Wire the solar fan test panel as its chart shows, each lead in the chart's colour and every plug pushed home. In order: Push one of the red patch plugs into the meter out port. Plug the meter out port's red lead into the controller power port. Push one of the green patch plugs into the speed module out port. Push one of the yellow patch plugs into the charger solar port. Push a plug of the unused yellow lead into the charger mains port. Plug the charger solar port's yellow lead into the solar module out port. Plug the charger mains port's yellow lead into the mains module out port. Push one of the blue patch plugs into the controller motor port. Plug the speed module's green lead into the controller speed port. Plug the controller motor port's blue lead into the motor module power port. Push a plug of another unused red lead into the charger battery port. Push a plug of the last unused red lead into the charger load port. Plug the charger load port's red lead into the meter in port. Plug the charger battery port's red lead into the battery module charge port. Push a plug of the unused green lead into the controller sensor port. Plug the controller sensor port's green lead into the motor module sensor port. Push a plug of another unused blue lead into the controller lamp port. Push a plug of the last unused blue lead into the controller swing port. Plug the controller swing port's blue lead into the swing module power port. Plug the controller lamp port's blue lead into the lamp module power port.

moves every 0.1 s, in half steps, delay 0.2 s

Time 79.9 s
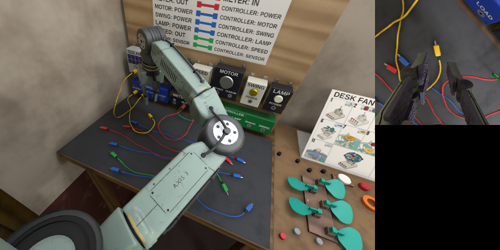C543 R469603398489598517591503542026e525575319

R500528500501488498500
R500508500
hold
hold
R497522503
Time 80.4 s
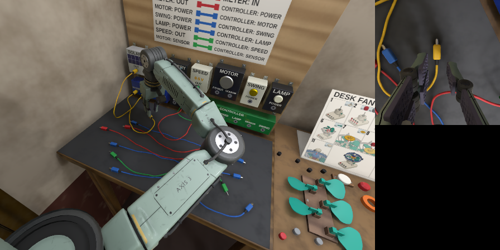C543 R469615397489598515581500558026e527582318

R494542504
R494544504
R496532505
R497520503
R499512502
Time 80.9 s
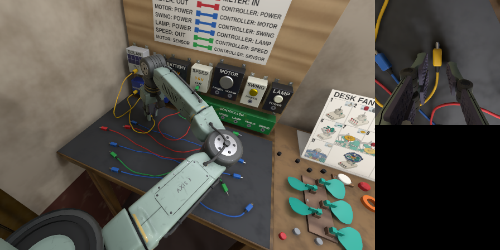C543 R468623398489598515582500558026e527586319

hold
hold
R500504500500502500474
hold
hold
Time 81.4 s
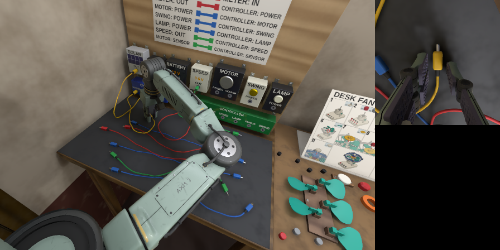C543 R468625399489598515582500558026e527587319

hold
hold
hold
hold
hold
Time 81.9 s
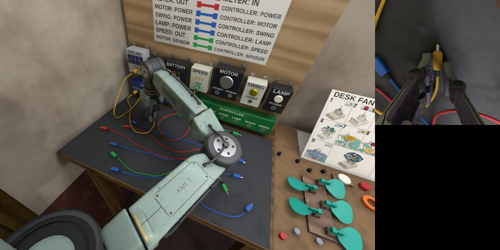C543 R467625398488598515582501557012e527588319

hold
hold
R502482501
R503460499501504498500e496468501
R496434492500512500500
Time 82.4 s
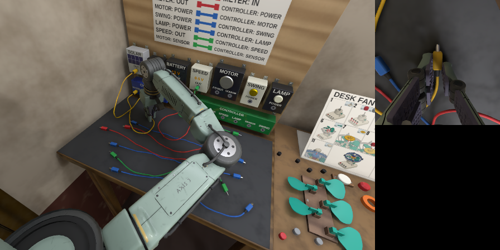C543 R467625398489598515582501557012e527588319

R488418486500522500500
R473404472500528500500
R457400458500530500500e481432500
R442400453500532500500e472422501
R431406459498534499500
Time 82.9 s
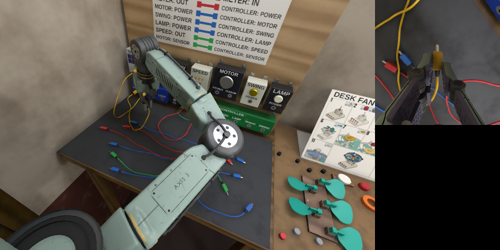C543 R463604394492598518591500542012e525577319

R420412474497534501500
R415418495499532502500
R427426524500532500500
R458446550500534500500e422452525
R520486561502534501500e467480510
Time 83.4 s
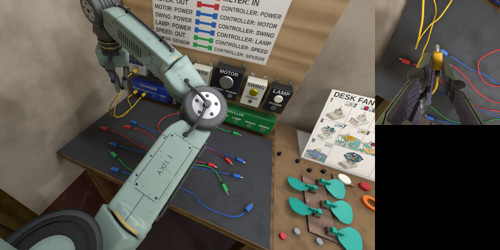C543 R443579387498598519599500512012e511557323

R576520563502534501500e511508497
R599538558502534501500e530520493
R590540553502532501500e525520495
R565534559503528499500e501518511
R545530569501524498500e475514524
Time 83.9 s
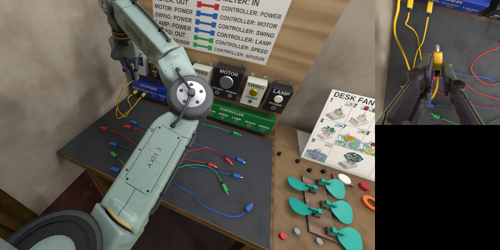C543 R455579403503598518598501479012e504554326

R526528561501518498500
R517524544503514499500
R510514522
hold
R500500500500500500500
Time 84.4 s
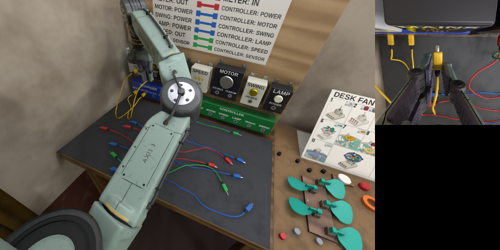C543 R464586417507598518592500462012e500558331

hold
hold
R504500508500498500500
R508500515
R510502516
R508502515
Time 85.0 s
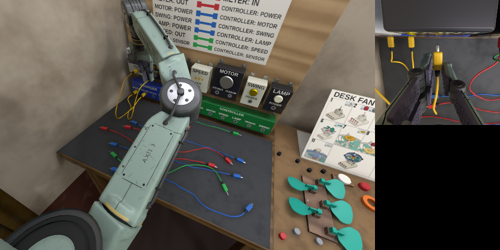C543 R465587418507598518593500462012e499558332

R506500515503498499500
R505500516503500499500
R508502520
R510502522
hold
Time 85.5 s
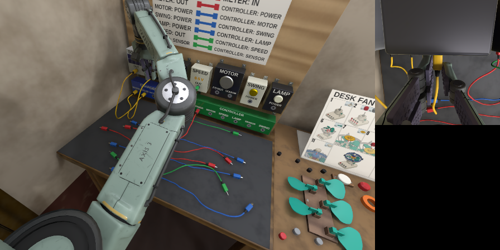C543 R466586421507598518593500463012e496559333

hold
R503504505
R501504498
R499502496
hold
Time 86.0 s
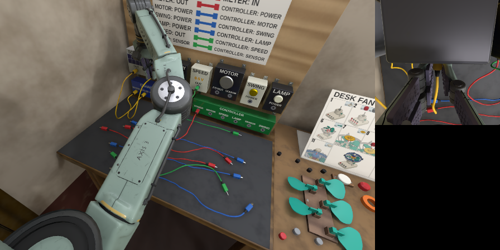C543 R467586422507598517593500463012e495559334

hold
R500502500498500499514
hold
R500500500
R501496498
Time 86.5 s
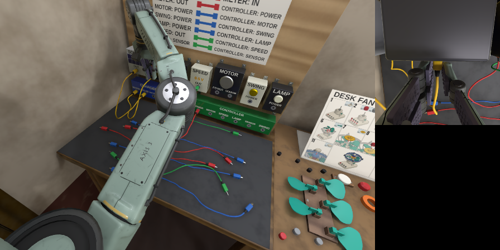C543 R467587422507598519593500463012e496559333

R496482492
R493464483500502500500e495476490
R492446468500514500500e497464482
R500438454500526500500
R535462438500536500500
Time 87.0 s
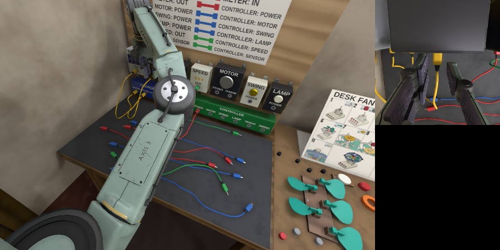C543 R466583420507598518593500462026e496557332

R574496423500544500500
R598520420500546500500e596498431
R601528424500544500500e589500428
R601530424498544499500e581504426
R601532424497546501500e573508425
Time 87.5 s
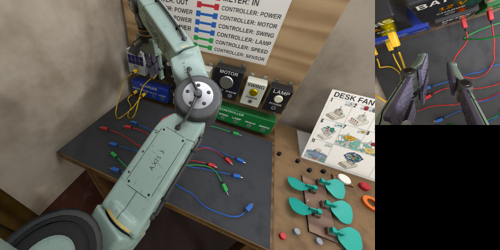C543 R479577403514598516575501434026e511551320

R603534424497546501500e565510423
R600532426498546499500e557508422
R600532426498546499500
R600532426500546500500
R600532426500544500500e541512421
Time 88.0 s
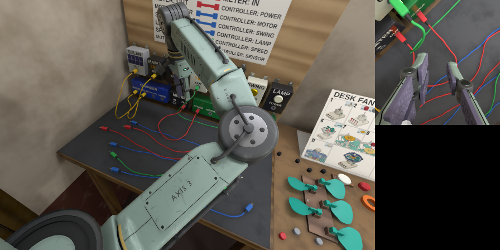C543 R506585383519598509541500409026e530553299

R600532426498544499500e533510420
R596530426498544499500e526510427
R598534425498546499500e524514428
R593540429498544499500e521518435
R589552434498544499500e519526441
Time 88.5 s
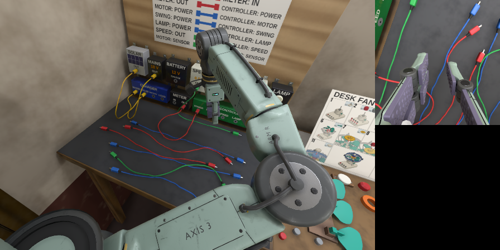C543 R533594362522598500499501400026e541557277

R567562450499538497500e514526456
R545570466499534497500e511526472
R520562483498526499500
R504546495500516500500
R499526502501508498500
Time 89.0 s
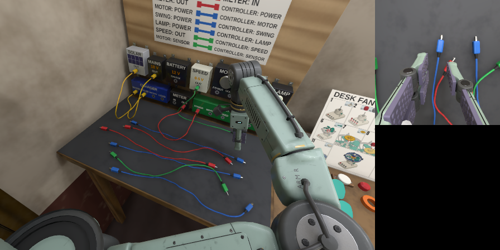C543 R554609347521597491462500408026e546564263

hold
R500498500500500500500
R500498500
hold
hold
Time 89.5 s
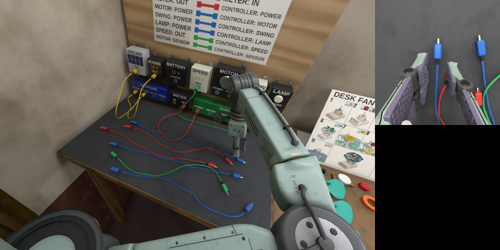C543 R554615346520597490454500411026e547566263

R503522497500502500500
R508542494500506500500
R510542495
R506532496
R503520497
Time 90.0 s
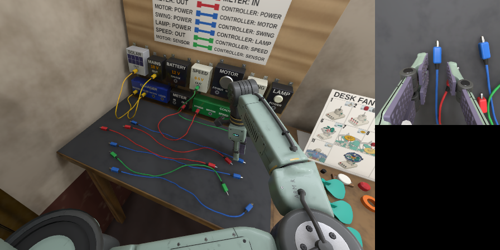C543 R555621346520597489452500412026e548569263

R503512499
hold
hold
R502504501500500500474
hold
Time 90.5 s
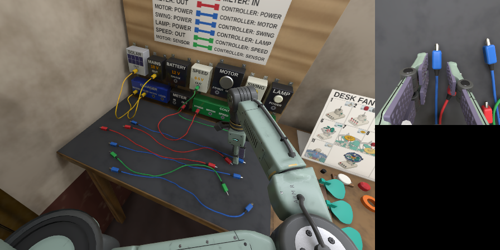C543 R556624345520597489452500412026e548572262

hold
R499502497497500501500
hold
hold
hold
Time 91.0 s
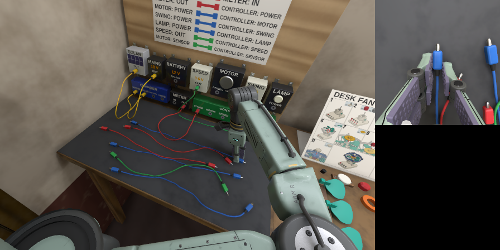C543 R556625346520597489452500412012e548572262

hold
hold
hold
R509486497e497486497
R521470492
R547460486
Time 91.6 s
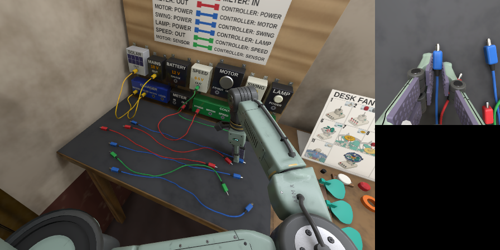C543 R556625345520597489452500412012e548572262

R566462486500498500500
R572464498500490500500
R559468519501480498500e496486520
R518472548501462498500e493486534
R476478568501444498500e495492542
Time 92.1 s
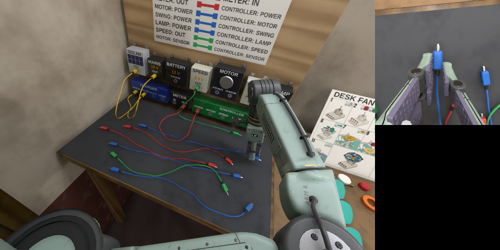C543 R569615343519598490455499411012e548569261

R440488569501436498500e496498530
R420494558501434498500e498502518
R411498547500432500500e499506515
R407500545501432503500e501508517
R411502547501434503500e499508521
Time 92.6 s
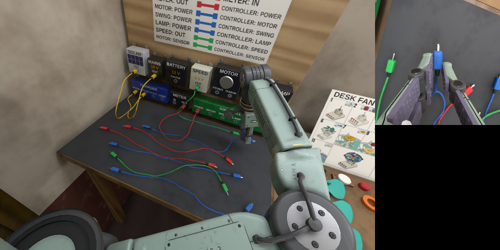C543 R562610358523597500503500400012e546567269

R414504552499434502500
R417506559500432500500
R426510566500432500500
R445516572502436501500e490520556
R467520575502442501500e488518555
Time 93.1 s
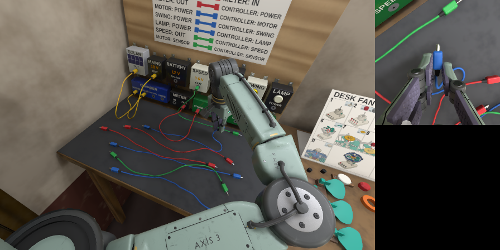C543 R538611372518597514562500422012e546570277

R490520562502454501500
R505518544500468500500
R510510522500484500500
hold
hold
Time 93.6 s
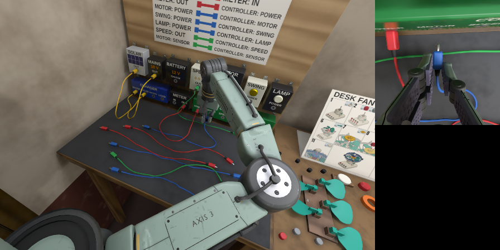C543 R530616389509598520592500460012e543575290

hold
R500500500
hold
R499500502501498498500
R503500505498498493500
R501500509496498488500
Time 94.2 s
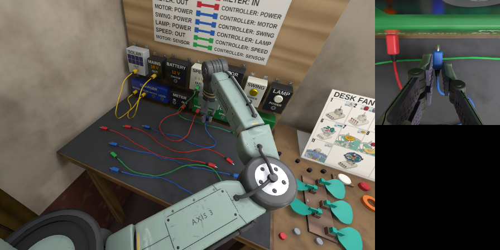C543 R531616390509597521592500462012e543576291

R501500509496498486500
R503500511497498491500
R504500512497500495500
R506500515
R506500515
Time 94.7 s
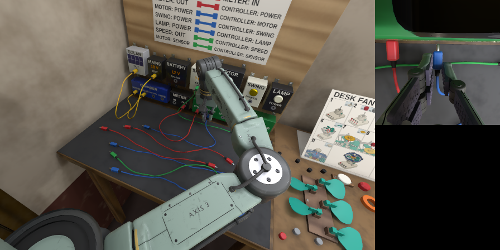C543 R531616393517597518593491464012e541573295

R509500518
R510504522
R507504517
hold
hold
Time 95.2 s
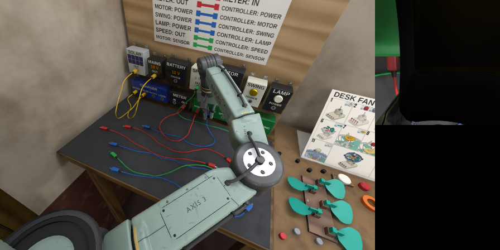C543 R532616395517597516593490464012e539573298

R501504504e502496492
R499504497e504494487
R497504495
hold
R499502497
hold
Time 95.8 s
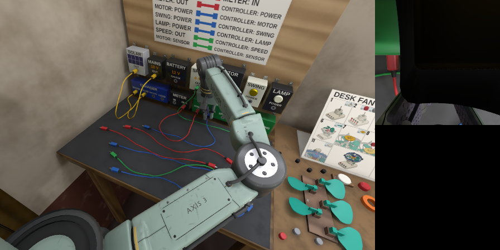C543 R532616395518597518592490463012e539572297

R499502497499500502514
hold
R498502499
R499500502
R500496500
R496484492
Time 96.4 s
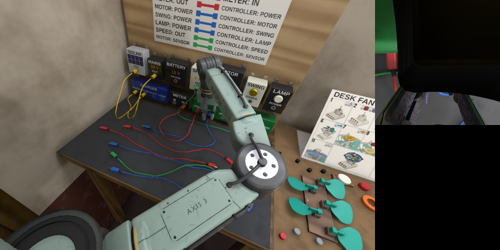C543 R532616395517597518592490463025e540573297

R490470484500502500500
R489468477501518503500
R491472476503536505500
R505484472504550506500e503484484
R523496470506560506500e506484475
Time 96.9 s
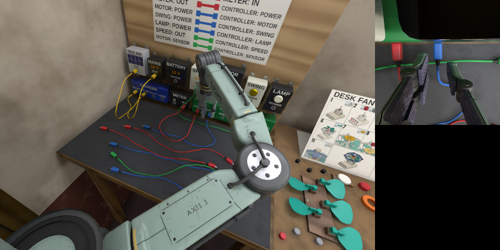C543 R530611392518597517590491458026e540570295

R540500473508564507500
R548500482508564507500
R553500486507566504500
R553502486508566502500e501494490
R552502488510564501500
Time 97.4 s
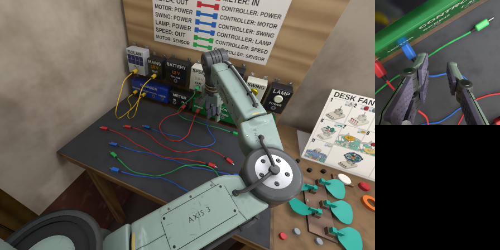C543 R538609385520597513556500417026e541568290

R552504488511566499500
R552512488509566499500
R548518488509564497500e500500500
R532524492509556497500e501504503
R516528495508546496500e501506504
